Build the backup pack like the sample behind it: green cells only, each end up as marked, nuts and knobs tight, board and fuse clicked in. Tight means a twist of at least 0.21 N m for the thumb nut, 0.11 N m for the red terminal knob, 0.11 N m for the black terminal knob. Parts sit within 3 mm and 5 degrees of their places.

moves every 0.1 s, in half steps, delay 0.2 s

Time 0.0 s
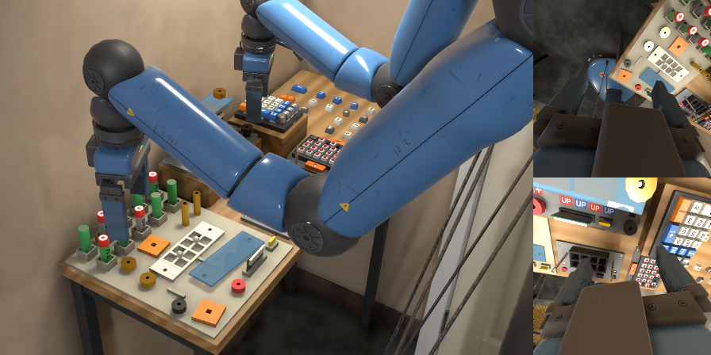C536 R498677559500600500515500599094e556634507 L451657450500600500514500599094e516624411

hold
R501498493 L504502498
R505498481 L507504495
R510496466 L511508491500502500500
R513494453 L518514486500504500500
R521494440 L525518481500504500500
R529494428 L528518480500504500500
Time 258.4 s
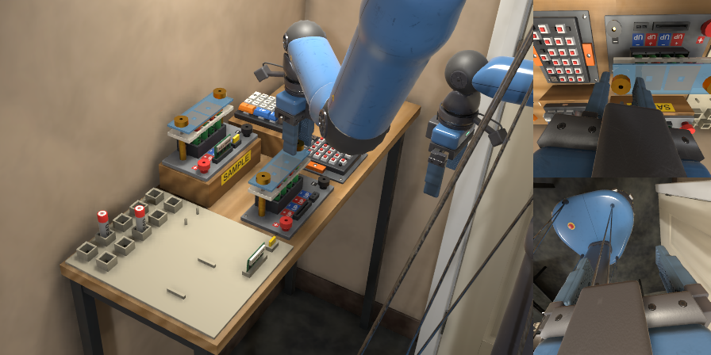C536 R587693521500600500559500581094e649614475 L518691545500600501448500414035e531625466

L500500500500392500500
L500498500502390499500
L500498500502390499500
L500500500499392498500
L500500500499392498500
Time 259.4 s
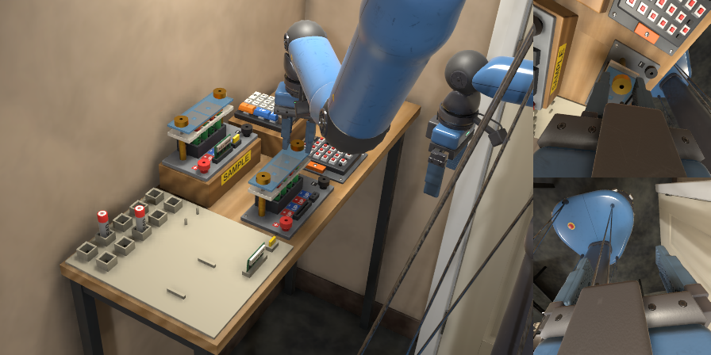C536 R587693521500600500559500581094e649614475 L518691545500600500600500497035e531625466

L500500500499390498500
L500498500500390500500
L500498500500392500500
L500500500502392499500
L500500500502392499500
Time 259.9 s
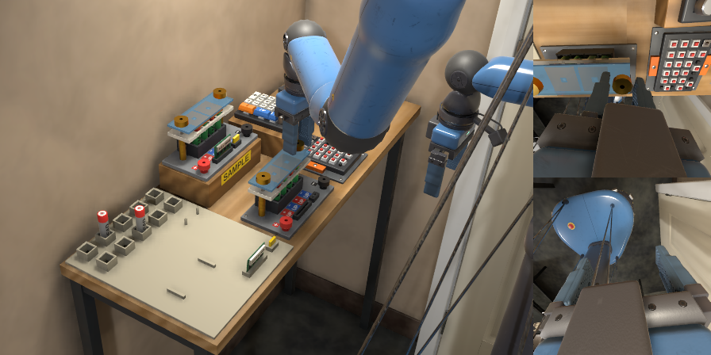C536 R587693521500600500559500581094e649614475 L518691545500600500553500585035e531625466

L500500500500392500500
L500500500500392500500
L500500500500392500500
L500498500502392499500
L500498500502392499487
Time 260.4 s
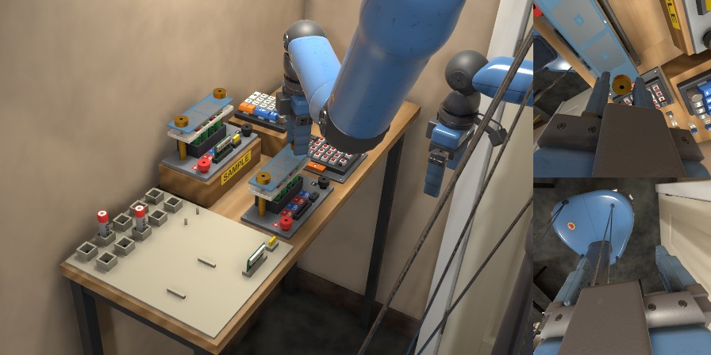C536 R587693521500600500559500581094e649614475 L518691545500600501454499589035e531625466

L502500499499392498500
L502500499499398498500
L500500500500438500500
L500500500500480500500
L500500500500496500500
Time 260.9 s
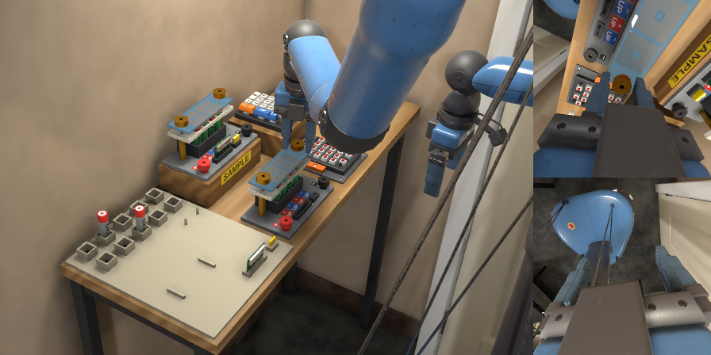C536 R587693521500600500559500581094e649614475 L518691545500600500402500518035e531625466

hold
hold
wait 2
L500500500500546500500
L500500500501592502500
L500500500501608502500
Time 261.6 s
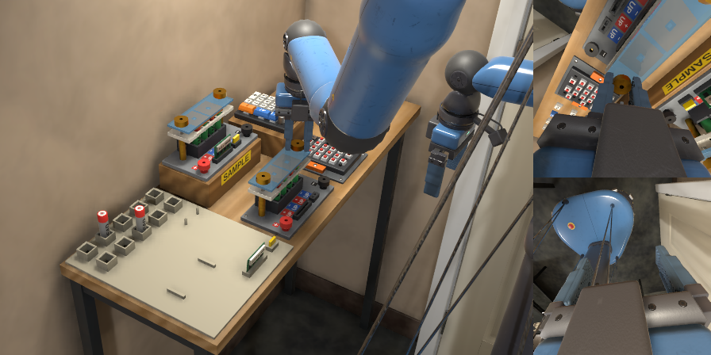C536 R587693521500600500559500581094e649614475 L518691545500600500401500513025e531625466

L500500500500608500500
L500500500500608500500
L500500500501608502500
L500500500501608502500
L500500500501610502500
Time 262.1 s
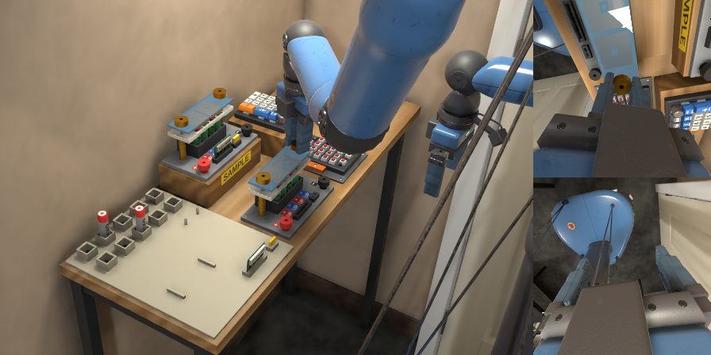C536 R587693521500600500559500581094e649614475 L518691545500600501450500587025e531625466

L500500500500610500500
L502500499498608501500
L501500497501608502500
L501500497500610500500
L501500497498610501500
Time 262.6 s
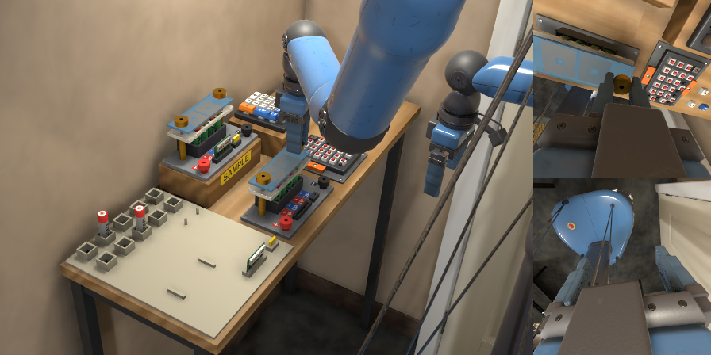C536 R587693521500600500559500581094e649614475 L518691545500600501558500581025e531626466

L499500498499608503500
L499500498501608502500
L499500498500608500500
L499500498498608501500
L499500498499608503500
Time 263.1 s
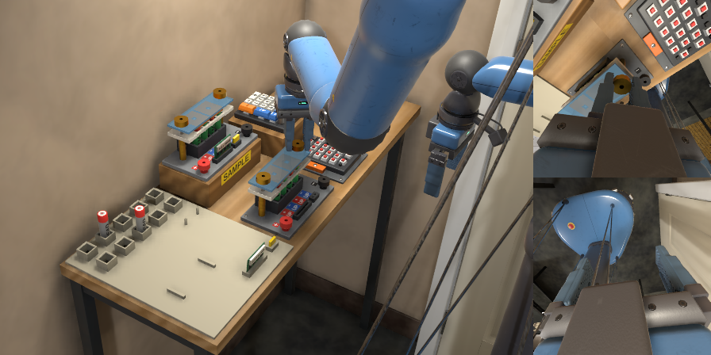C536 R587693521500600500559500581094e649614475 L518691545500600501600500490025e531626466

L499500498499608503500
L499500498499608503500
L499500498500608500500
L499500498500608500500
L499500498501610502500
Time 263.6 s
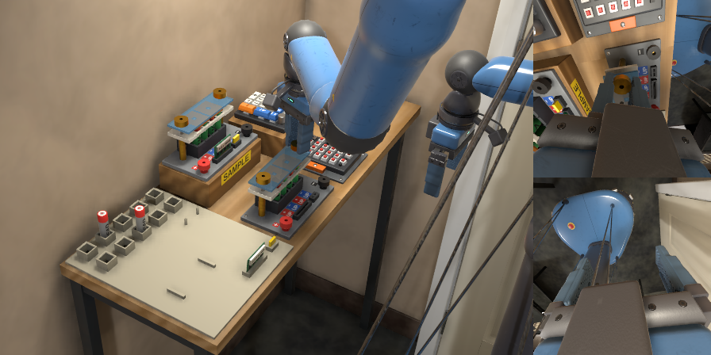C536 R587693521500600500559500581094e649614475 L518691545500600501542501409025e531625466

L499500498501610502500
L499500498501608502500
L499500498501608502510
L499500498499608503500
L499500498499600503500
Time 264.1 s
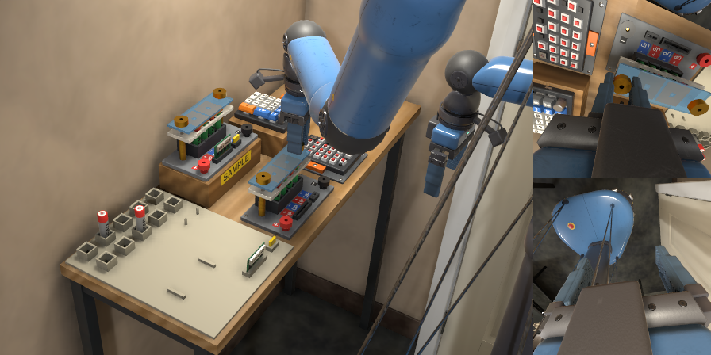C536 R587693521500600500559500581094e649614475 L518691545500600501443501418025e531625466

L499500498500562500500
L500500500500514500500
L499498503500458500500
L500498500500414500500
L500500500500394500500
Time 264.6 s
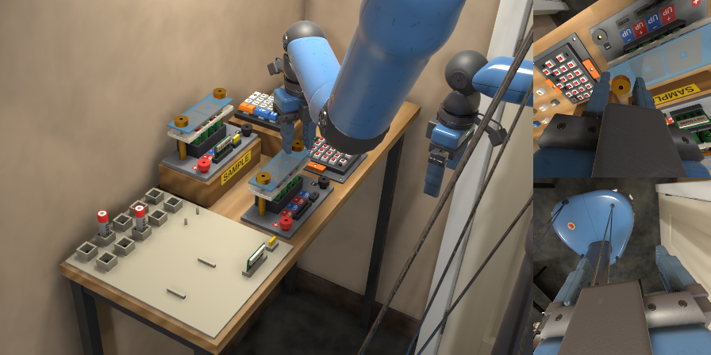C536 R587693521500600500559500581094e649614475 L518691545500600500408500461035e531625466

L500500500500392500500
L500498500500392500500
L500500500500392500500
L500500500500392500500
L500498500502392499500
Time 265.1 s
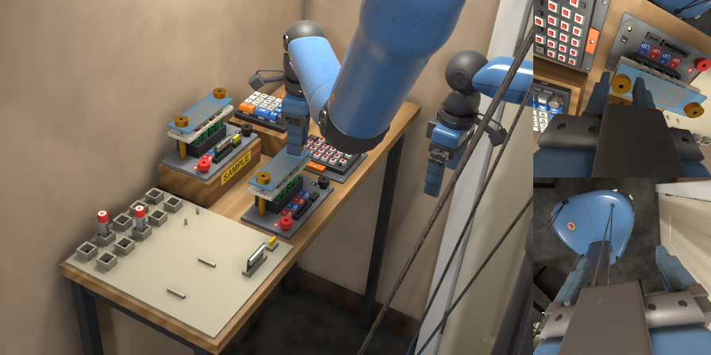C536 R587693521500600500559500581094e649614475 L518691545500600500487500401035e531625466

L500498500502390499500
L500500500500390500500
L500500500499392498500
L500500500499392498500
L500500500500392500500
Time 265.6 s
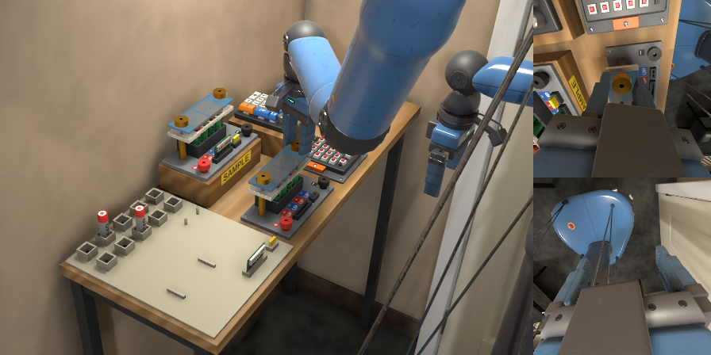C536 R587693521500600500559500581094e649614475 L518691545500600501579501439035e531625466

L500500500500392500500
L500500500502392499500
L500500500502392499500
L502500499499392498500
L502500499499390498500
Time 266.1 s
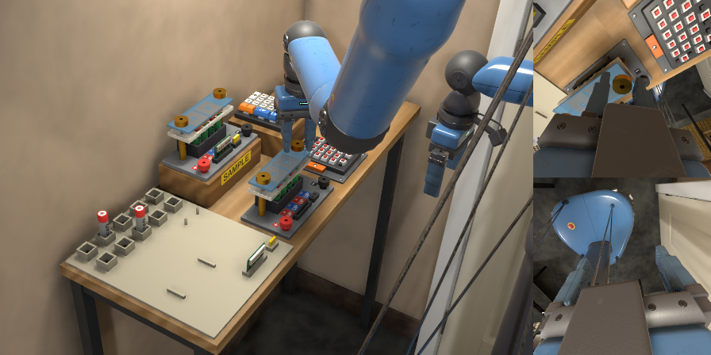C536 R587693521500600500559500581094e649614475 L518691545500600501596500528035e531625466

L500498500500392500500
L500498500500392500500
L500500500502392499500
L500500500502392499500
L499500498500392500500
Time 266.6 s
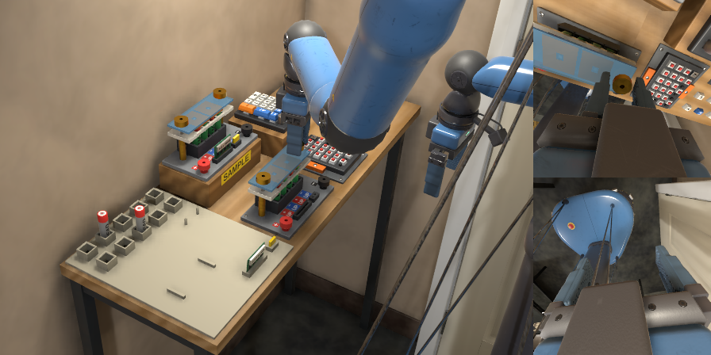C536 R587693521500600500559500581094e649614475 L518691545500600500524500597035e531625466

L500500500499392498500
L500500500499392498500
L500498500500392500484
L500498500500390500500
L500500500500398500500
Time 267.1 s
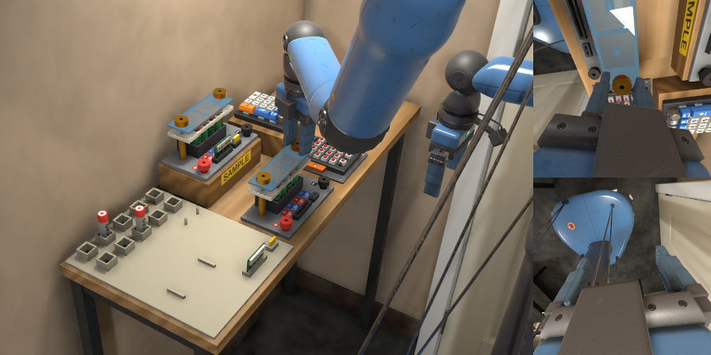C536 R587693521500600500559500581094e649614475 L518691545500600500422500563035e531625466

L500500500500438500500
hold
hold
L500500500501500502500
hold
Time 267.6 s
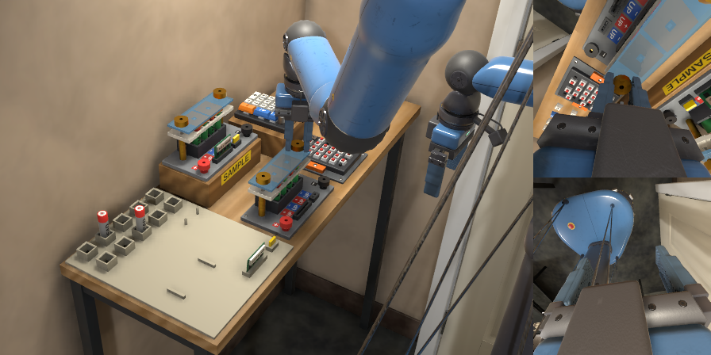C536 R587693521500600500559500581094e649614475 L518691545500600500400500509025e531625466

hold
L500500500500546500500
L500500500500592500500
L500500500500608500500
L500500500500608500500
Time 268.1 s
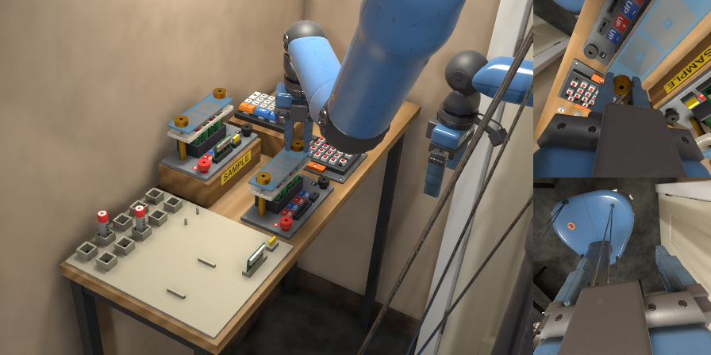C536 R587693521500600500559500581094e649614475 L518691545500600500405500532025e531625466

L500500500501608502500
L500500500501608502500
L500500500501608502500
L500500500500610500500
L502500499500610500500
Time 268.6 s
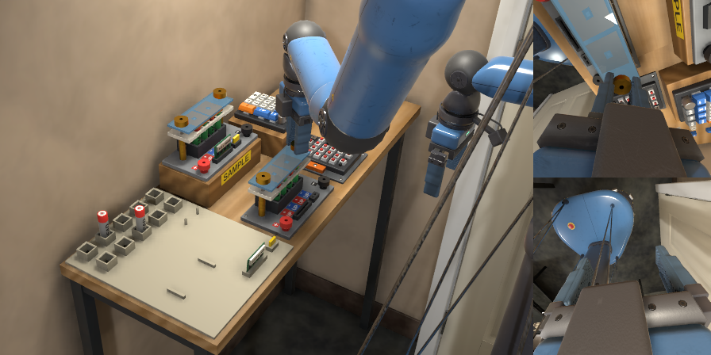C536 R587693521500600500559500581094e649614475 L518691545500600500479500598025e531625466

L502500499501608502500
L502500499501608502500
L501500497500608500500
L501500497500610500500
L501500497500610500500
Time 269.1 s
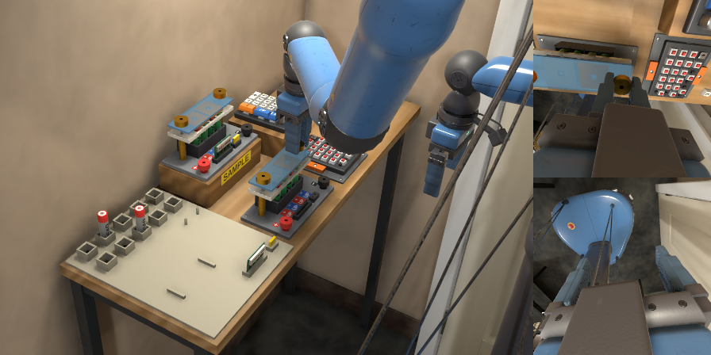C536 R587693521500600500559500581094e649614475 L518691545500600501574499567025e531625466

L501500497501610502500
L499500498501610502500
L499500498498612501500
L499500498498608501500
L500500500501582502500
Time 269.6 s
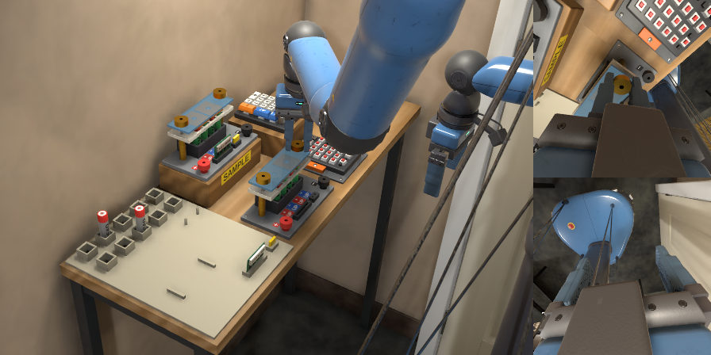C536 R587693521500600500559500581094e649614475 L518691545500600501596500472025e531625466

L500500500501554502500
L500500500500542500500
L500500500500538500504
L500500500500536500500
L500500500500540500500
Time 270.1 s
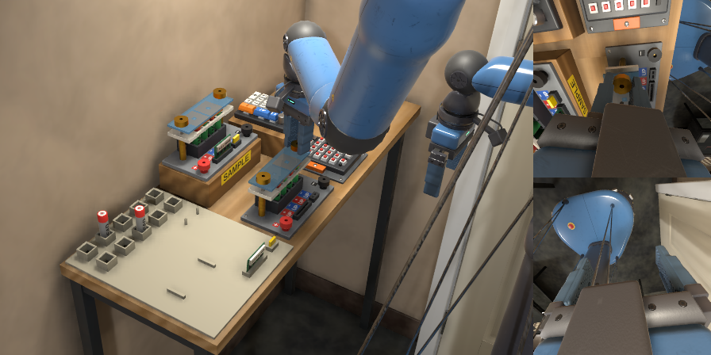C536 R587693521500600500559500581094e649614475 L518691545500600501561500421025e531625466

L500500500501568502500
L502500499501592502500
L502500499500578500500
L502500499500552500500
L499500498500540500500
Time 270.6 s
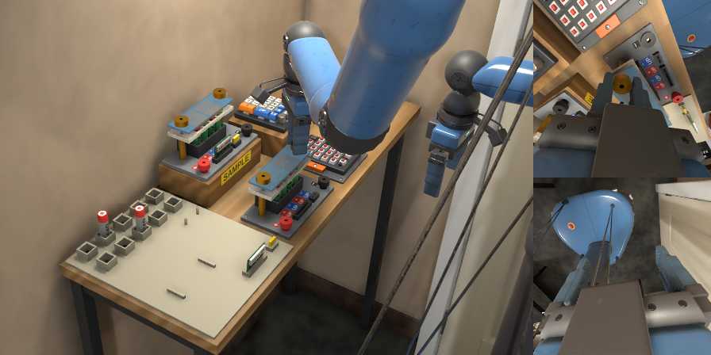C536 R587693521500600500559500581094e649614475 L518691545500600501507501400027e531625466

L499500498500536500500
L499500498500536500500
L502500499500542500500
L502500499501570502500
L501500497501592502500
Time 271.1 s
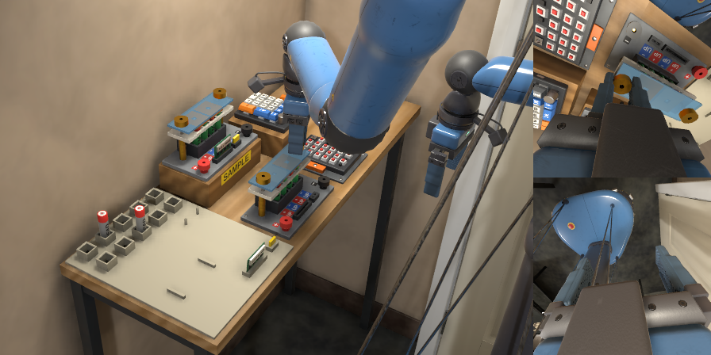C536 R587693521500600500559500581094e649614475 L518691545500600501470501405026e531625466

L499500498500578500500
L499500498498552501500
L499500498498538501500
L500500500500536500500
L498500501500536500500
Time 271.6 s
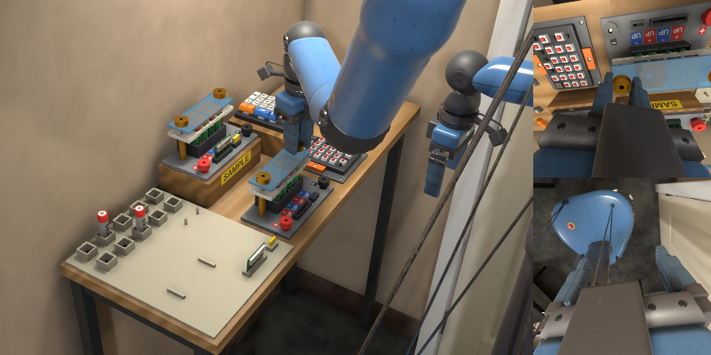C536 R587693521500600500559500581094e649614475 L518691545500600500419500441025e531625466

L500500500500536500500
L499500498500522500500
L499500498500510500500
hold
hold
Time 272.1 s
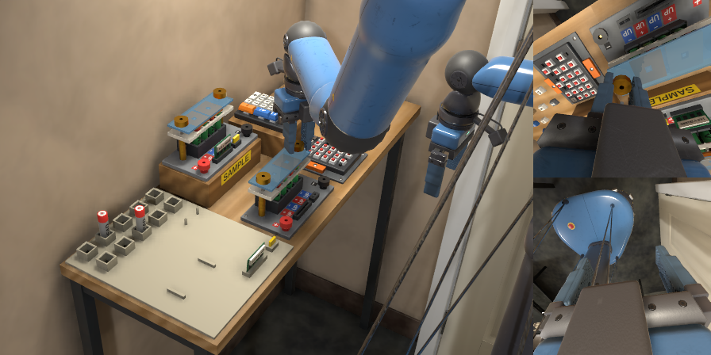C536 R587693521500600500559500581094e649614475 L518691545500600500407500462026e531625466

L500500500500502500510
L500500500500502500509
hold
hold
L500498500500492500500
L500498500500456500500
